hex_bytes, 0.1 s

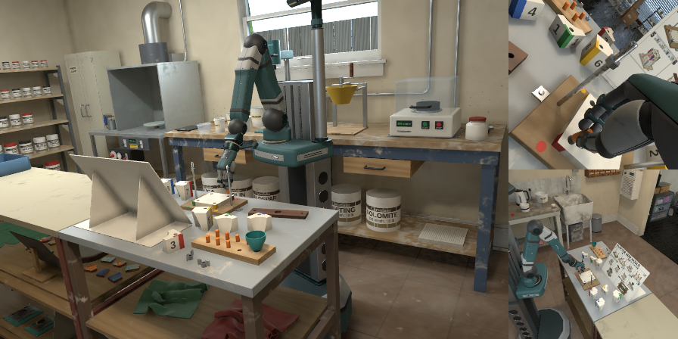R -141 450 1479, -4 100 3, -52 0 -85, 3, tips 16 38 125, 23 55 125, 7 57 126. Base. Camera 1346, -2 26 97, 100 8 0

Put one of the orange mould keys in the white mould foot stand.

8087F98157F97A4777FFB800800800800800800800800800800800800
